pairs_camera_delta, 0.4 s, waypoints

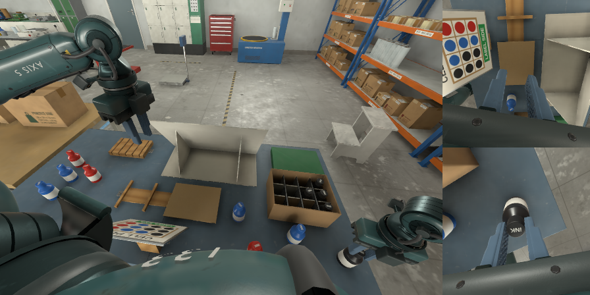R 370 278 435, 0 73 68, 92 27 -29, 24. L -204 -32 420, 0 73 69, 39 -63 67, 27. Base. Head 23 43. Camera 587, 0 -73 -68

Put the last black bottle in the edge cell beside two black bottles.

R: position x=+0 y=-10 z=-8 rotation rx=-0.5 ry=+0.5 rz=+0.7 grip=-7 | L: position x=+0 y=+0 z=+0 | base forward=+0 left=+0 turn_left=+0.0
